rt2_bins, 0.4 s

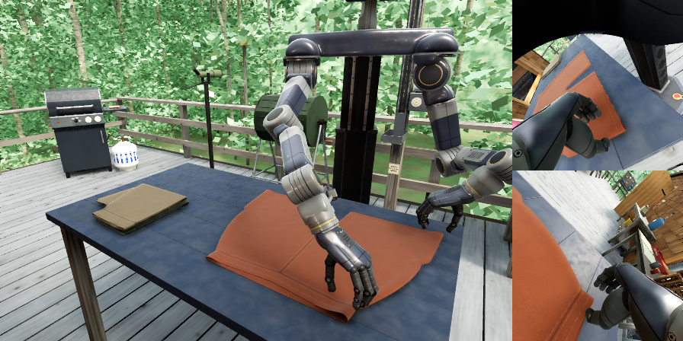R 686 -26 857, 13 -5 -99, 34 94 0, 44, tips 15 17 124, 21 76 125, 4 76 125, -12 77 122, -27 79 109. L 334 228 851, -2 -3 -100, 34 94 -3, 43, tips 15 -18 124, 21 -76 126, 4 -76 125, -12 -77 122, -28 -79 109. Base. Camera 1223 -59 1302, -91 -26 -33, -27 96 -2

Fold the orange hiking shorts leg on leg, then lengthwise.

0 126 128 129 128 128 128 138 128 128 128 128 128 128 128 128 128 128 128 128 128 128 128 128 128 128 128 128 128 139 128 128 128 128 128 128 128 128 128 128 128 128 128 128 128 128 128 128
